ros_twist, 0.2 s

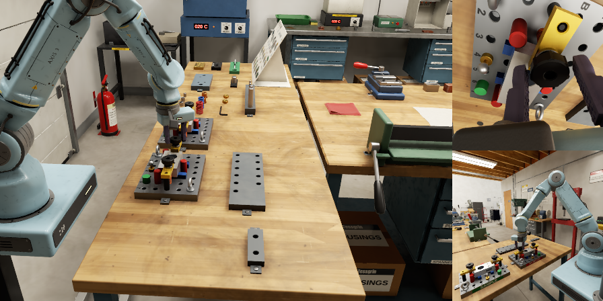R 403 251 91, 0 0 -100, 84 54 0, 41. Base. Camera 617 -812 600, -4 89 -45, 100 5 2

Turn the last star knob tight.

twist: {linear: {x: 0.032, y: -0.024, z: 0.001}, angular: {x: 0.02, y: 0.02, z: 2.08}}
gripper: {position: 0.041}
cmd_vel: {linear: {x: 0.000, y: 0.000}, angular: {z: 0.00}}
